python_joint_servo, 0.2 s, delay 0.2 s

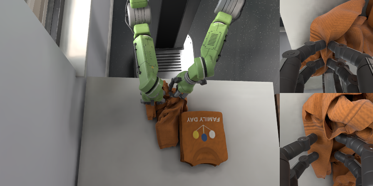R joints -6 -6 18 86 144 120 58, 440 -139 38, -1 9 -100, 5 99 9, 28, tips 18 -22 147, 18 22 147, -18 22 147, -18 -22 147. L joints -27 -14 31 85 160 105 -7, 421 -44 85, 11 -32 -94, 99 -1 13, 0, tips 17 9 146, 18 -7 146, -18 -9 147, -18 6 147. Torso joints 802. Base. Camera 705 -216 1203, -25 1 -97, 5 100 0
right.servo_j([-0.100, -0.097, 0.309, 1.492, 2.514, 2.101, 1.017])
right.gripper.move(0.028)
right.move_thumb(0.018, -0.022, 0.147)
right.move_index(0.018, 0.022, 0.147)
right.move_middle(-0.018, 0.022, 0.147)
right.move_ring(-0.018, -0.022, 0.147)
left.servo_j([-0.479, -0.242, 0.537, 1.484, 2.794, 1.839, -0.119])
left.gripper.move(0.000)
left.move_thumb(0.017, 0.009, 0.146)
left.move_index(0.018, -0.007, 0.146)
left.move_middle(-0.018, -0.009, 0.147)
left.move_ring(-0.018, 0.006, 0.147)
torso.move(0.802)
base.move(0.000, 0.000, 0.000)

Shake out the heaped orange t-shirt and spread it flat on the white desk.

right.servo_j([-0.102, -0.098, 0.304, 1.492, 2.523, 2.088, 1.025])
right.move_thumb(0.018, -0.022, 0.146)
right.move_index(0.018, 0.022, 0.146)
right.move_middle(-0.018, 0.022, 0.146)
right.move_ring(-0.018, -0.022, 0.146)
left.servo_j([-0.479, -0.242, 0.537, 1.485, 2.795, 1.838, -0.118])
left.move_thumb(0.019, -0.014, 0.133)
left.move_index(0.018, 0.027, 0.125)
left.move_middle(-0.018, 0.027, 0.124)
left.move_ring(-0.018, -0.029, 0.124)
